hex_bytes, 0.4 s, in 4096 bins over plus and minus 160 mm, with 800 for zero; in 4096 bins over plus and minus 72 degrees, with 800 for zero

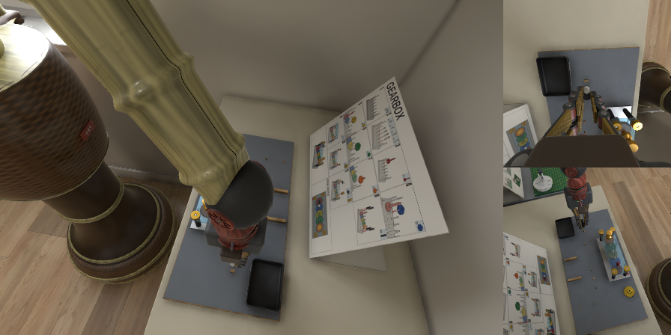R -3 523 136, -1 100 1, -99 -2 16, 14. Base. Camera 606, 5 82 57, 100 -6 0

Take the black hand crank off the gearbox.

8217FB826800800800F10800800800
